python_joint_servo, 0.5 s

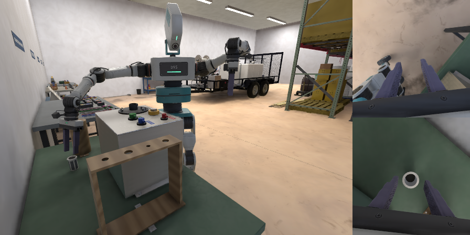R joints 83 64 -113 58 -81 53 24, 511 -601 114, 18 -10 -98, -50 -86 0, 63. L joints 130 50 -122 97 -66 88 -69, 462 290 388, 0 0 -100, 95 -33 0, 47. Torso joints 397. Base. Camera 1362 -122 522, -95 10 -28, 11 99 -2
right.servo_j([1.448, 1.119, -1.972, 1.005, -1.419, 0.921, 0.417])
right.gripper.move(0.063)
left.servo_j([2.271, 0.873, -2.129, 1.697, -1.146, 1.531, -1.212])
left.gripper.move(0.047)
torso.move(0.397)
base.move(0.000, 0.000, 0.000)

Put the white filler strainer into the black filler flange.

right.servo_j([1.358, 1.056, -1.953, 0.900, -1.364, 0.868, 0.366])
